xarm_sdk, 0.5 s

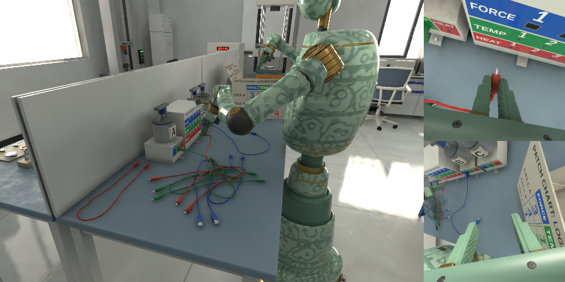R 353 -459 314, 35 55 -75, 26 -83 -49, 50. L 496 132 81, 43 1 -90, 5 -100 1, 12. Base. Camera 122 1119 499, 29 -87 -40, -95 -32 1
right.set_servo_cartesian([352.5, -458.6, 313.6, -147.0, -25.8, 1.3])
right.set_gripper_position(388)
left.set_servo_cartesian([496.4, 132.1, 81.1, 179.3, -25.2, 3.1])
left.set_gripper_position(90)
base.move(0.0, 0.0, 0.0)

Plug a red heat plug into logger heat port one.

right.set_servo_cartesian([352.7, -458.4, 313.7, -146.9, -25.8, 1.3])
left.set_servo_cartesian([524.1, 116.9, 52.7, 179.0, -25.4, 2.2])
left.set_gripper_position(3)
base.move(0.2, -0.1, 0.0)
